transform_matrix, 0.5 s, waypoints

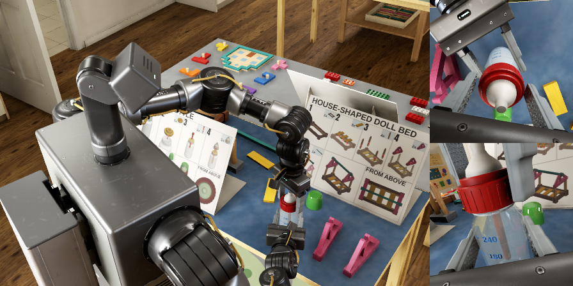R 564 17 74, 75 66 -5, 66 -75 0, 59. L 560 13 135, 0 0 -100, 1 100 0, 69. Base. Camera -191 -753 1197, 43 66 -61, 81 -58 -6
right matrix: 0.034 0.658 0.753 0.564 0.034 -0.753 0.657 0.017 0.999 0.003 -0.048 0.074; gripper: 0.059
left matrix: -1.000 0.008 0.003 0.560 0.008 1.000 0.003 0.013 -0.003 0.003 -1.000 0.135; gripper: 0.069
base: 0.000 0.000 0.000

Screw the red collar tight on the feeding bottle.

right matrix: 0.042 0.658 0.752 0.563 0.041 -0.753 0.657 0.017 0.998 0.003 -0.058 0.069; gripper: 0.045
left matrix: -1.000 0.010 0.002 0.561 0.010 1.000 0.003 0.013 -0.002 0.003 -1.000 0.134; gripper: 0.045
